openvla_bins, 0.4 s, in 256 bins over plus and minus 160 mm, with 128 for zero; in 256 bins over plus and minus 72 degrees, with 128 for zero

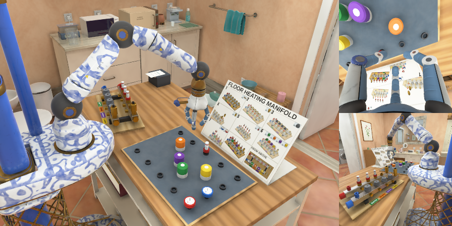R 114 47 1190, -2 84 53, 28 -51 81, 41, tips 0 -29 146, 25 14 147, -25 14 147. Base. Camera 801, 1 -85 -52

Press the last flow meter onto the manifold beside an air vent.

163 166 113 128 138 134 74 128 128 128 128 128 128 128 128 128 128 128 128
